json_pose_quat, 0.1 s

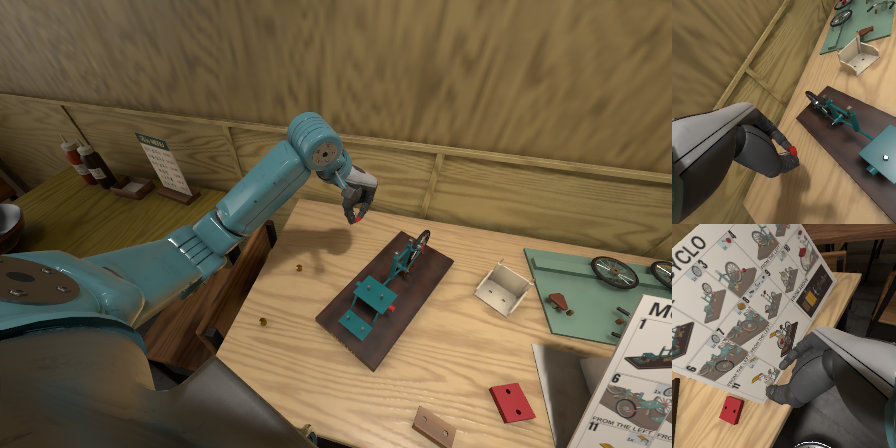R 350 -349 139, 38 78 -50, 60 -62 -51, 18, tips 15 24 124, 15 69 125, 6 44 74. L 519 254 190, -8 0 -100, -97 23 8, 5, tips 16 -33 124, 15 -60 126, 7 -45 63. Base. Head 34 46. Camera 133 45 610, 58 39 -71, 56 -83 0
{"right": {"position": [0.350, -0.349, 0.139], "rotation": [0.383, -0.840, -0.211, -0.322], "gripper": 0.018, "thumb": [0.015, 0.024, 0.124], "index": [0.015, 0.069, 0.125], "middle": [0.006, 0.044, 0.074]}, "left": {"position": [0.519, 0.254, 0.190], "rotation": [0.032, 0.621, -0.783, -0.026], "gripper": 0.005, "thumb": [0.016, -0.033, 0.124], "index": [0.015, -0.060, 0.126], "middle": [0.007, -0.045, 0.063]}, "base": [0.000, 0.000, 0.000], "head": [0.598, 0.796]}

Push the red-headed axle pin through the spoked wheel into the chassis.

{"right": {"position": [0.350, -0.349, 0.121], "gripper": 0.017, "index": [0.015, 0.070, 0.125], "middle": [0.006, 0.043, 0.074]}, "left": {"position": [0.518, 0.255, 0.172], "gripper": 0.000, "thumb": [0.017, -0.042, 0.122], "index": [0.018, -0.051, 0.123]}}
